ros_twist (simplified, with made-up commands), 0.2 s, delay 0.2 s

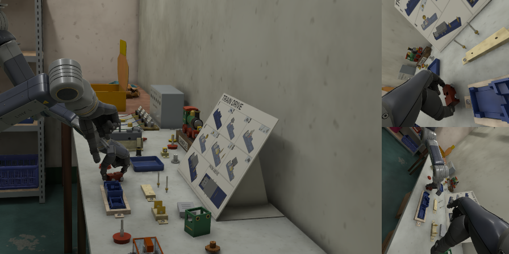R 452 -327 209, 30 14 -94, 21 96 21, 72, tips 15 -12 123, 15 106 124, 6 43 74, -10 40 67, -21 39 60. L 486 17 23, -13 32 -94, -86 -50 -6, 29, tips 15 -16 124, 15 -76 125, 6 -44 74, -10 -40 66, -21 -39 59. Base. Camera 460 -1458 517, 17 96 -22, 98 -17 5

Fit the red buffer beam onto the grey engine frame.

right_twist: {linear: {x: 0.000, y: 0.000, z: 0.000}, angular: {x: 0.00, y: 0.00, z: 0.00}}
right_gripper: {position: 0.072}
right_thumb: {thumb_x: 0.000, thumb_y: 0.000, thumb_z: 0.000}
right_index: {index_x: 0.000, index_y: 0.000, index_z: 0.000}
right_middle: {middle_x: 0.000, middle_y: 0.000, middle_z: 0.000}
right_ring: {ring_x: 0.000, ring_y: 0.000, ring_z: 0.000}
right_little: {little_x: 0.000, little_y: 0.000, little_z: 0.000}
left_twist: {linear: {x: 0.002, y: 0.000, z: 0.056}, angular: {x: 0.00, y: 0.01, z: -0.09}}
left_gripper: {position: 0.012}
left_thumb: {thumb_x: 0.001, thumb_y: -0.014, thumb_z: -0.001}
left_index: {index_x: 0.003, index_y: 0.012, index_z: -0.001}
left_middle: {middle_x: 0.000, middle_y: 0.000, middle_z: -0.012}
left_ring: {ring_x: 0.002, ring_y: 0.001, ring_z: -0.013}
left_little: {little_x: 0.003, little_y: -0.005, little_z: -0.006}
cmd_vel: {linear: {x: 0.000, y: 0.000}, angular: {z: 0.00}}
